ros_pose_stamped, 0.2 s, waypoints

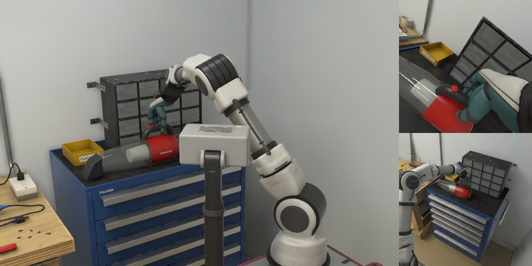R 980 -38 1099, 0 0 -100, 99 11 0, 42, tips 15 18 125, 21 76 125, 4 76 126, -12 76 122. Camera -537 715 1623, 81 -50 -31, -53 -85 -2
pose: {position: {x: 0.9799, y: -0.0383, z: 1.0992}, orientation: {x: 0.667, y: 0.745, z: -0.001, w: 0.001}}
gripper: {position: 0.0425}
thumb: {thumb_x: 0.0152, thumb_y: 0.0181, thumb_z: 0.1249}
index: {index_x: 0.0211, index_y: 0.0755, index_z: 0.1255}
middle: {middle_x: 0.0041, middle_y: 0.0756, middle_z: 0.1256}
ring: {ring_x: -0.0122, ring_y: 0.0761, ring_z: 0.1216}

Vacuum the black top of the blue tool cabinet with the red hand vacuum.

pose: {position: {x: 0.9801, y: -0.0388, z: 1.1095}, orientation: {x: 0.667, y: 0.745, z: -0.001, w: 0.000}}
gripper: {position: 0.0426}
thumb: {thumb_x: 0.0153, thumb_y: 0.0181, thumb_z: 0.1250}
index: {index_x: 0.0211, index_y: 0.0756, index_z: 0.1254}
middle: {middle_x: 0.0042, middle_y: 0.0755, middle_z: 0.1256}
ring: {ring_x: -0.0122, ring_y: 0.0762, ring_z: 0.1216}
